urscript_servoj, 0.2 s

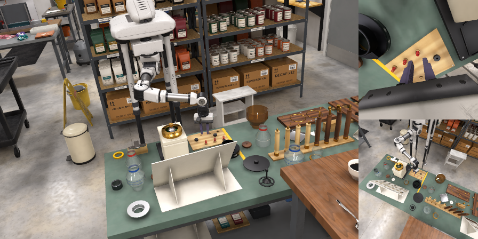R joints 24 88 -99 96 -92 82 -87, 724 209 97, -2 0 -100, -37 -93 1, 24. Torso joints 675. Base. Camera 2341 -200 1117, -87 14 -48, 22 97 -12
servoj([0.4253, 1.5315, -1.7259, 1.6694, -1.6128, 1.4298, -1.5108])
rq_move(198)
set_torso([0.675])
set_base([0.000, 0.000, 0.0000])

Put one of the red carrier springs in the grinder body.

servoj([0.4179, 1.5043, -1.7593, 1.6594, -1.6482, 1.3965, -1.5383])
